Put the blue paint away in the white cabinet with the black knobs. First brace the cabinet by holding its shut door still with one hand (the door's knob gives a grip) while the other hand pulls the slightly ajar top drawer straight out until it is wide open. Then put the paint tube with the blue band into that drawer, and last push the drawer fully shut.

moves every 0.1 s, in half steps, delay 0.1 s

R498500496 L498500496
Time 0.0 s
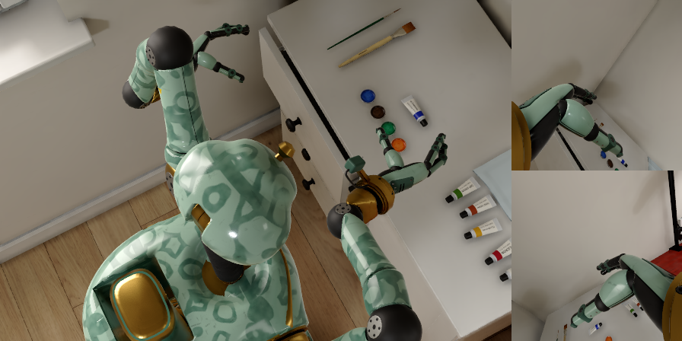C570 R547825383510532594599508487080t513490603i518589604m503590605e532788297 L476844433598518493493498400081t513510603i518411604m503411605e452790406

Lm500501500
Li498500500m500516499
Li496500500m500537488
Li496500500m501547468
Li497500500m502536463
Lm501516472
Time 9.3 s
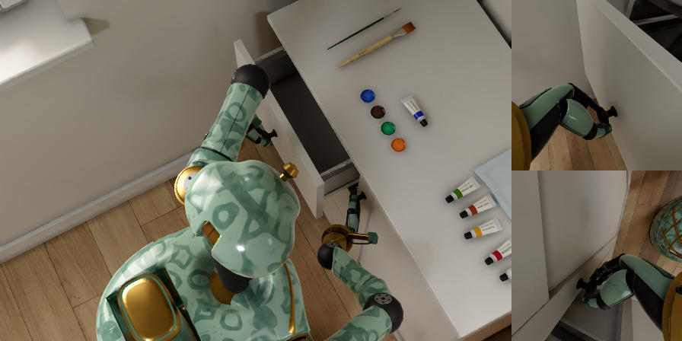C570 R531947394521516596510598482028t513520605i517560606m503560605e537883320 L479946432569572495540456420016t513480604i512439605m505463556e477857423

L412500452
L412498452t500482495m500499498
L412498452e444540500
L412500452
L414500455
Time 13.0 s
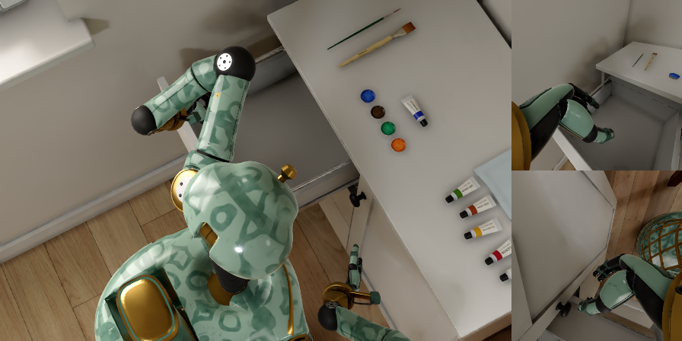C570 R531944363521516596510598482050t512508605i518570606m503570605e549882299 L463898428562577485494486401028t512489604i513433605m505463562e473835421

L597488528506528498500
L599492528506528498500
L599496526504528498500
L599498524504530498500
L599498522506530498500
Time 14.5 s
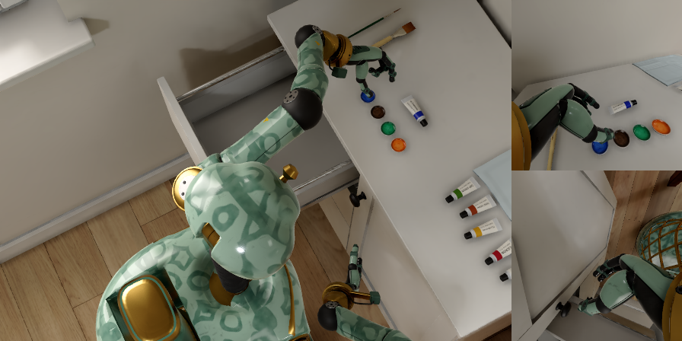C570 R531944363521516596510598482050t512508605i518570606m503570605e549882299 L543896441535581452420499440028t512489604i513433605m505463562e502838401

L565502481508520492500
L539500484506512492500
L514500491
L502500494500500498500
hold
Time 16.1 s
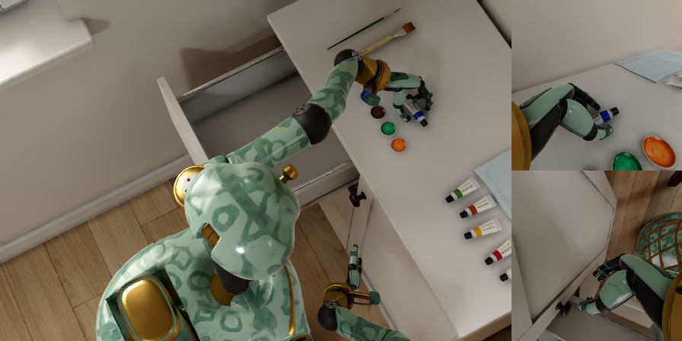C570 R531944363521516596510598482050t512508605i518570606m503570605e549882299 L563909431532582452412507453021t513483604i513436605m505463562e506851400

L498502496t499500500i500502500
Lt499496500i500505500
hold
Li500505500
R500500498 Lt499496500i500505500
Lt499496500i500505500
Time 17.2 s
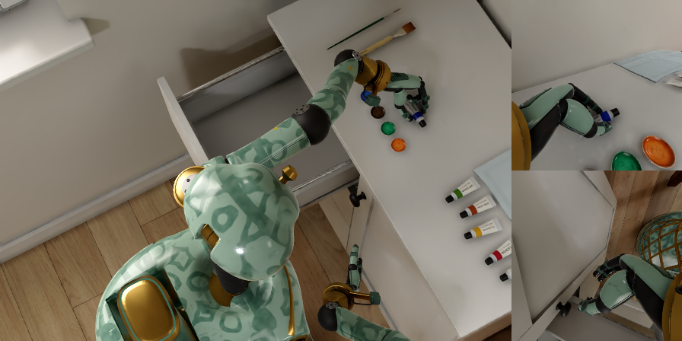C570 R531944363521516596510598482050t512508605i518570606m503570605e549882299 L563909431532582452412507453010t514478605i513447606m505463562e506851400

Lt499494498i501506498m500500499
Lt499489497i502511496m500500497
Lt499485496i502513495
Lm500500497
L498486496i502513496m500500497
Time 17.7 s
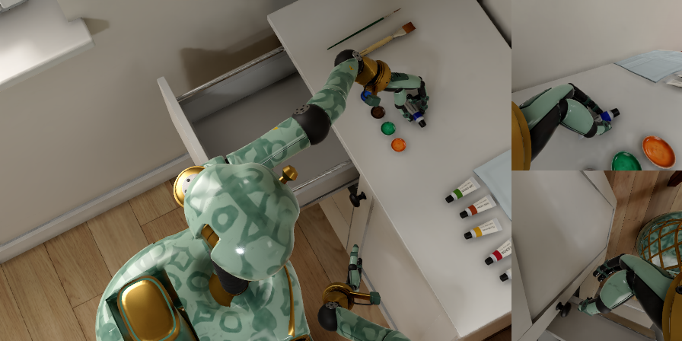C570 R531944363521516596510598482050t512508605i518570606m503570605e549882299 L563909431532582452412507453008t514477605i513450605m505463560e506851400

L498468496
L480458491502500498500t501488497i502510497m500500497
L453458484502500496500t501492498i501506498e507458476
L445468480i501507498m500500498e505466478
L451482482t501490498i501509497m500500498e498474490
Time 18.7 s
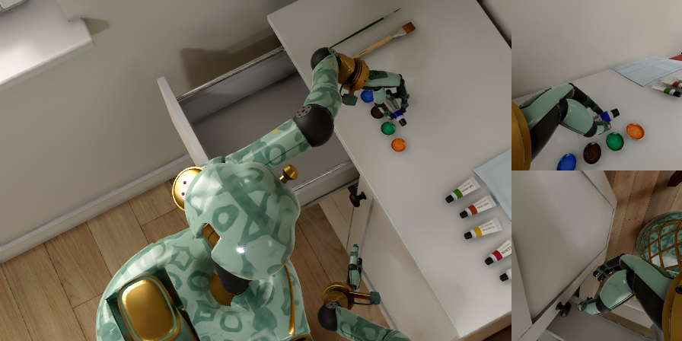C570 R531944363521516596510598482050t512508605i518570606m503570605e549882299 L551899428533581452412509453008t514477605i513449605m506463553e507839394

L480496491
L457494484
L433496479i501507498
L411498474502502500500t501491498i501509497
L399504474t501490498i501510497m500500499
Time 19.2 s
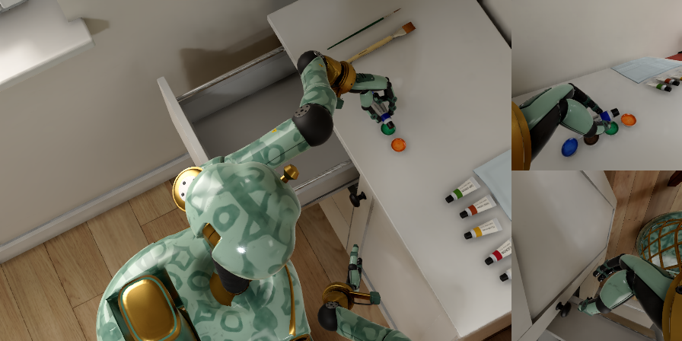C570 R531944363521516596510598482050t512508605i518570606m503570605e549882299 L545898426533581453412509453008t514476604i513449606m506463554e506835393

L395510474t501489497i502511496
L397520476t501487496i502512496e487512531
L401530478t501486496i502514495e486526539
L407544482m500499499
L414558489e465544565
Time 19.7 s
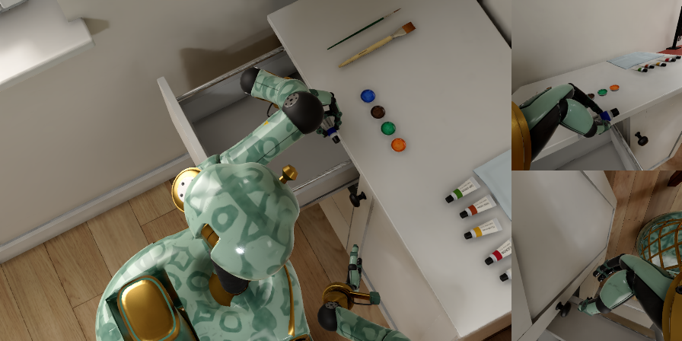C570 R531944363521516596510598482050t512508605i518570606m503570605e549882299 L515902419534582454412510454007t514476604i513449605m506463553e502835400

L430576497e457554566
L450588502e464572553
L472596509
L489600514502502502500
L503600514502502502500
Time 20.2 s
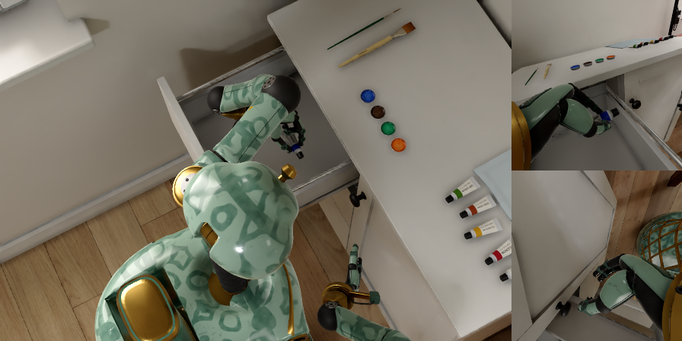C570 R531944363521516596510598482050t512508605i518570606m503570605e549882299 L499924420533581452412510454008t514476604i513449605m506462553e492852415

L511598514500500502500
L515596515500500504500
L518594513500502504500
L514582507
L506564502
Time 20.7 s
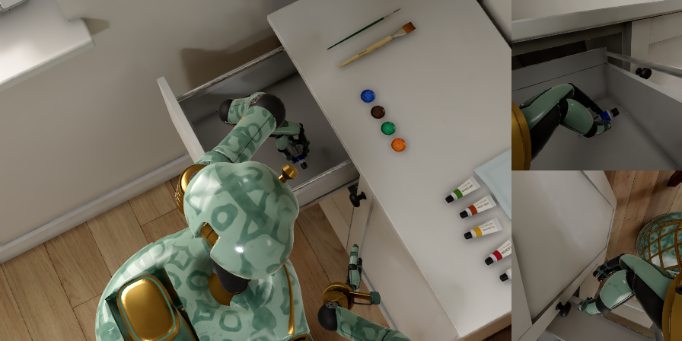C570 R531944363521516596510598482050t512508605i518570606m503570605e549882299 L501950424531581451410508456008t514476604i513449605m506462553e485875415

L502546500
L500532498
L500518498
Lt501489497i502511497
Lt501493498i501507498
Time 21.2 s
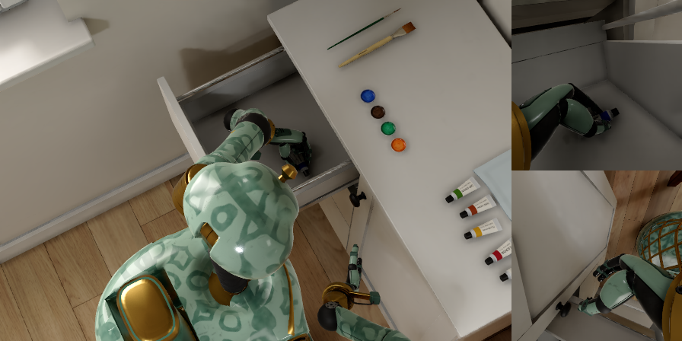C570 R531944363521516596510598482050t512508605i518570606m503570605e549882299 L503965425531582451410507456008t514476604i513449605m506462553e478887412

Li501506498m500501501
Lt501494499i501506498
Lt500497499i500503499
Lt499500500i500500501m500499499
Lt500501500i500498500m500499499
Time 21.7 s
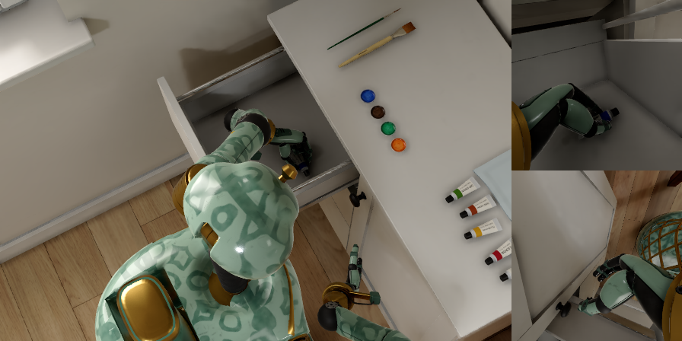C570 R531944363521516596510598482050t512508605i518570606m503570605e549882299 L503965425531582451410507456008t515477605i513449605m506463553e478887412

Lt500503500i500497500
Lt500504500i500496499
Lt500508500i500490500m500500502
Lt499505500i500492500m500501505
hold
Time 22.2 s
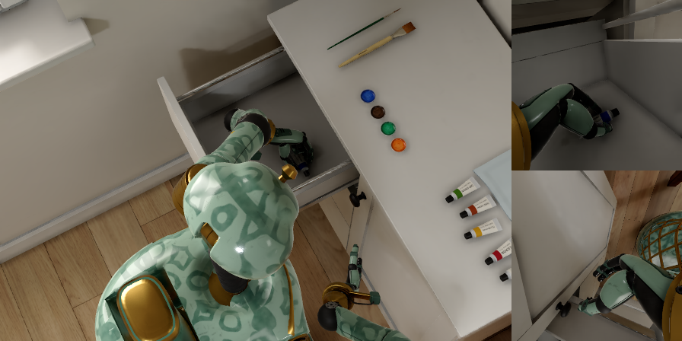C570 R531944363521516596510598482050t512508605i518570606m503570605e549882299 L503965425531582451410507456016t514481605i513443606m506462553e478887412

Lm499500505
Lt499500500m499500505
L500482498
L500458498t498500500m500501503
L496452498496490504500t499500500
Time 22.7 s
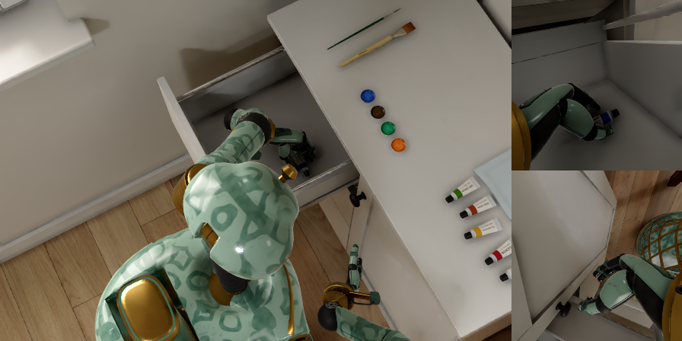C570 R531944363521516596510598482050t512508605i518570606m503570605e549882299 L503963425531582451410507456021t513484605i513437606m505463561e479885413

L490460496492476510500
L482458497490468512500
L474450499490468512500
L466440499490468510500e514444511
L460434496488468510500
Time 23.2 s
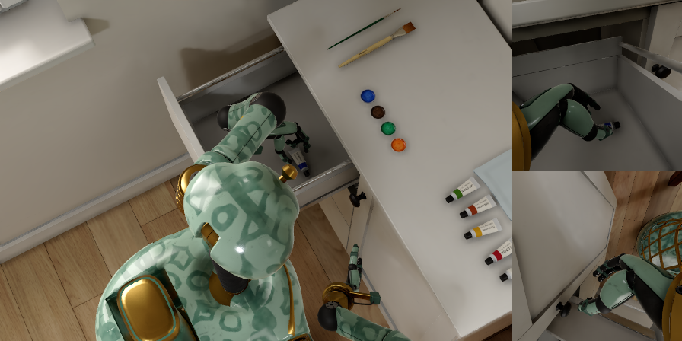C570 R531944363521516596510598482050t512508605i518570606m503570605e549882299 L500952425534581453420498440021t512484605i513437606m505464562e486870417

L454430496488468510500
L446426496488468510500
L438424494486468507500
L434424491486466507500
L428426489488466508500
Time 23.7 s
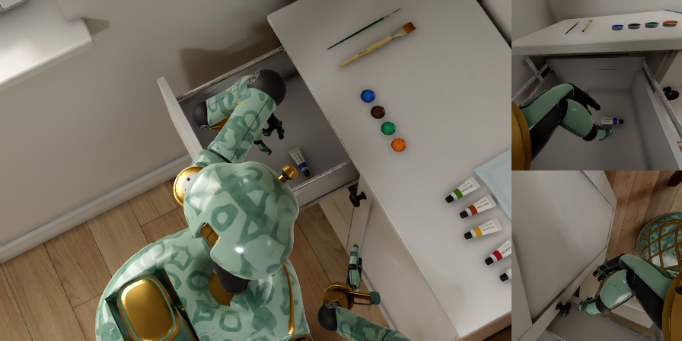C570 R531944363521516596510598482050t512508605i518570606m503570605e549882299 L486930425542580456447483417021t512484605i513437606m505464562e486852419

L423428485488468506500
L419434481488468504500e474480509
L415442479488466504500
L411452476490466504500
L411464472490466502500e427490519
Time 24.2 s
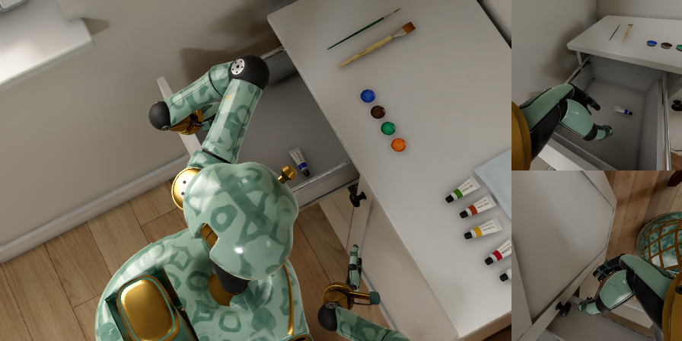C570 R531944363521516596510598482050t512508605i518570606m503570605e549882299 L467913422550578462474472408021t512484605i513437606m505464562e478843422

L411480468490466500500e409484516
L413496467492466500500e407500512
L421518465492466498500
L431536463492464498500
L447556470494464498500
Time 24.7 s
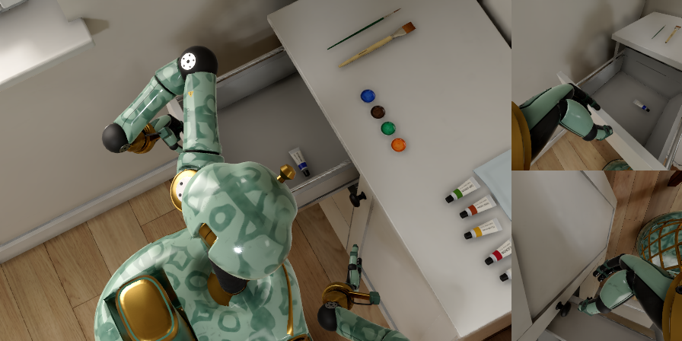C570 R531944363521516596510598482050t512508605i518570606m503570605e549882299 L442908414562575477509463407021t512484605i513437606m505464562e454844426

L467574477494466498500
L492584488494466498500
L518586503494466496500
L534562511494476498500
L539524518
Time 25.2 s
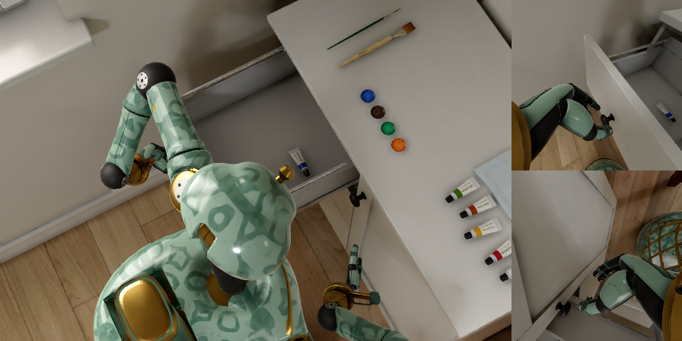C570 R531944363521516596510598482050t512508605i518570606m503570605e549882299 L436926410570571494535458416021t512484605i513437606m505464562e435853423

L551502526
L567500535500500500500
L579500539t501500500
L584500541502500498500i501500500
L584500541
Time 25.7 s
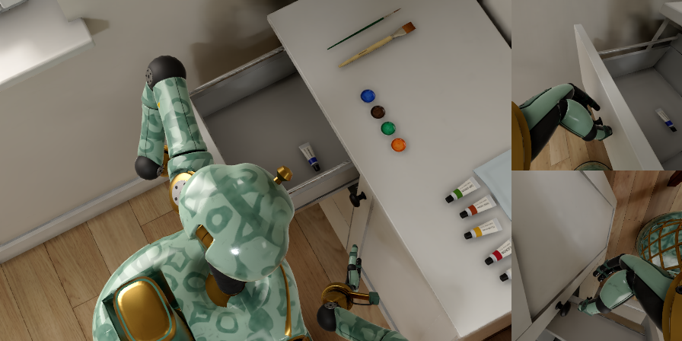C570 R530944363521516596510598482050t512508605i518570606m503570605e549882299 L452931418571571498542456421021t512484605i512437605m505464562e443848425

L582500541t502500500
L579500539502500498500
L579500539
L579500539t502500500i501501500
L579500539502500498500
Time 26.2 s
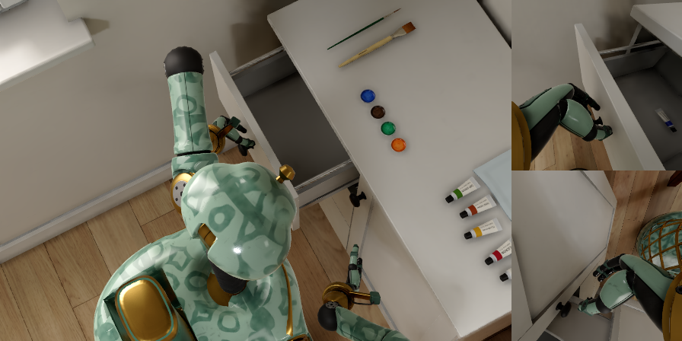C570 R531944363521516596510598482050t512508605i518570606m503570605e549882299 L473932429571570499542456420021t512484604i513437605m505464562e451841425

R500500498 L578500541
L578500541502500498500
L575498539
L569498535502500498500
L559498528t502499500
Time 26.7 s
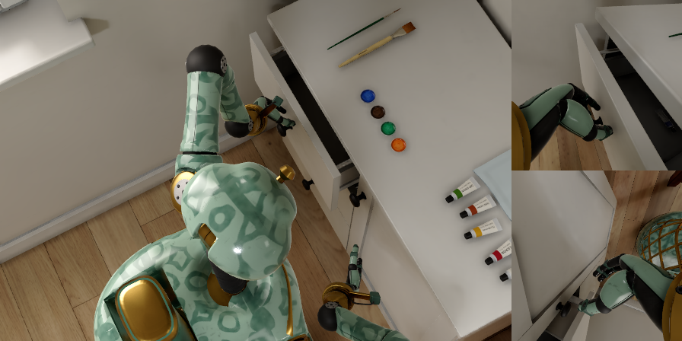C570 R531944363521516596510598482050t512508605i518570606m503570605e549882299 L496932441572570499542456420021t513484604i513438605m505464562e462841425

L545498522500500498500
L531500515
L522500509i500501500
L510498502t499500500
Li499500500
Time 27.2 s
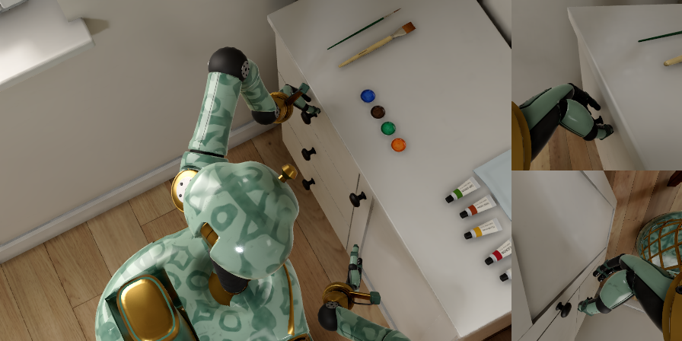C570 R531944363521516596510598482050t512508605i518570606m503570605e549882299 L509932447572569499541456420020t513483604i513438605m505464562e470841424

Lt500501500
hold
Lt501502500i501498500
L488496494t501512500i501489500
L471490485t501518500i501483500
L449484474t500512500i500488500
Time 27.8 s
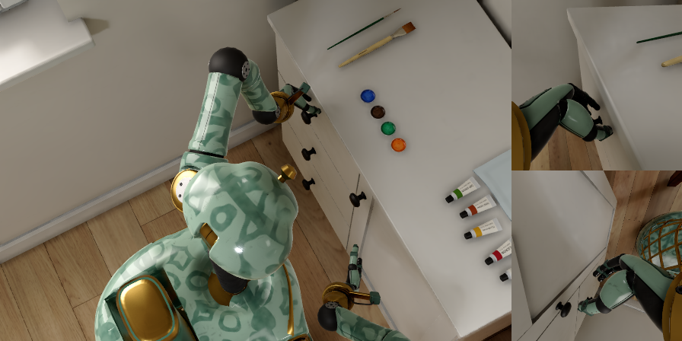C570 R531944363521516596510598482050t512508605i518570606m503570605e549882299 L508932447572569499541456420024t513486604i513435605m505464562e470841424

L433480465t500505500i500496500e454482500
L429478461e452480498
L429478461t500499500e456482494
L439482464
L453486472500500500500
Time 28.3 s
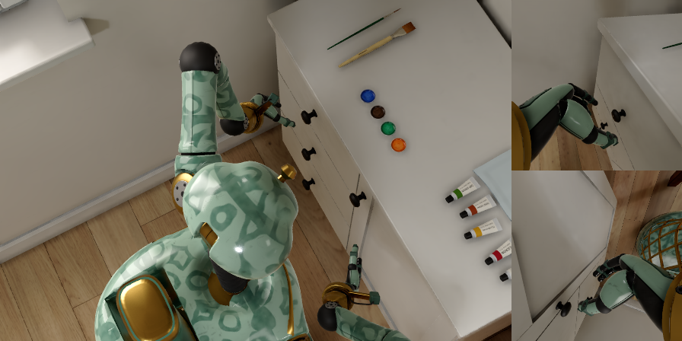C570 R531944363521516596510598482050t512508605i518570606m503570605e549882299 L491926438573569499541456420041t513498605i513424606m505464562e457835424

L473492483
hold
L496500498
hold
hold
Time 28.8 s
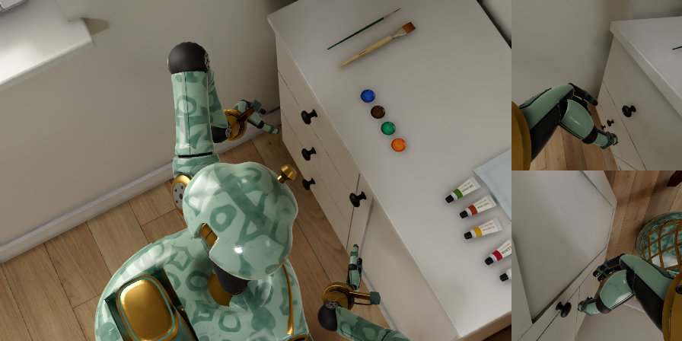C570 R531944363521516596510598482050t512508605i518570606m503570605e549882299 L485925435573569499541456420041t513497604i513424606m505464562e453834423

hold
hold
hold
hold
hold
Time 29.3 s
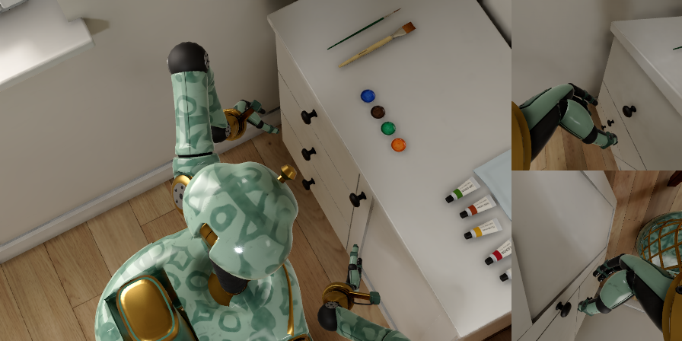C570 R531944363521516596510598482050t512508605i518570606m503570605e549882299 L484925435573569499541456420041t513497604i513424606m505464562e453834423

hold
hold
hold
hold
hold
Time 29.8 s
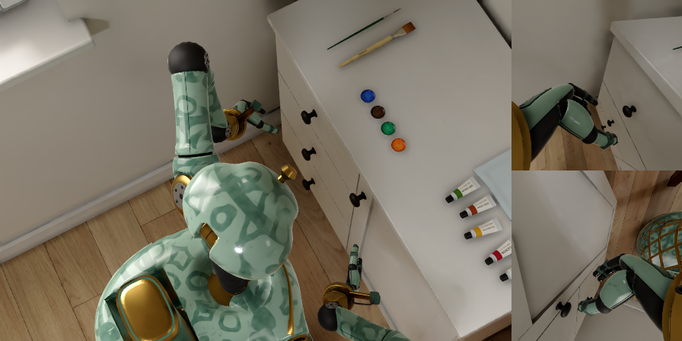C570 R531944363521516596510598482050t512508605i518570606m503570605e549882299 L484925435573569499541456420041t513497604i513424606m505464562e453834423

done
